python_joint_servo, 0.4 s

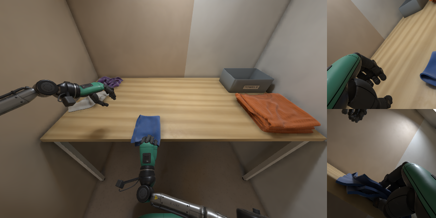R joints 23 10 -76 87 -84 -73 101, 455 86 17, 89 3 -46, 46 2 89, 5, tips 16 37 124, 21 57 127, 0 56 127, -13 51 122, -28 49 110. L joints 65 74 -61 101 105 -34 -28, 573 268 181, 30 -23 -93, -71 60 -38, 30, tips 15 -24 124, 21 -70 125, 4 -70 125, -13 -70 121, -28 -72 109. Torso joints 248. Base. Head 0 34. Camera 141 0 508, 75 0 -66, 0 -100 0
right.servo_j([0.403, 0.166, -1.331, 1.522, -1.469, -1.274, 1.760])
right.gripper.move(0.005)
right.move_thumb(0.016, 0.037, 0.124)
right.move_index(0.021, 0.057, 0.127)
right.move_middle(0.000, 0.056, 0.127)
right.move_ring(-0.013, 0.051, 0.122)
right.move_little(-0.028, 0.049, 0.110)
left.servo_j([1.139, 1.300, -1.057, 1.763, 1.835, -0.595, -0.494])
left.gripper.move(0.030)
left.move_thumb(0.015, -0.024, 0.124)
left.move_index(0.021, -0.070, 0.125)
left.move_middle(0.004, -0.070, 0.125)
left.move_ring(-0.013, -0.070, 0.121)
left.move_little(-0.028, -0.072, 0.109)
torso.move(0.248)
base.move(0.000, 0.000, 0.000)
head.move(0.001, 0.602)

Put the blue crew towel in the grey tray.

right.servo_j([0.394, 0.181, -1.303, 1.601, -1.405, -1.249, 1.678])
right.gripper.move(0.000)
right.move_thumb(0.022, 0.081, 0.099)
right.move_index(0.018, 0.027, 0.113)
right.move_middle(0.004, 0.040, 0.119)
right.move_ring(-0.012, 0.044, 0.119)
right.move_little(-0.028, 0.050, 0.110)
left.move_ring(-0.013, -0.069, 0.121)
left.move_little(-0.028, -0.071, 0.109)
head.move(0.001, 0.600)
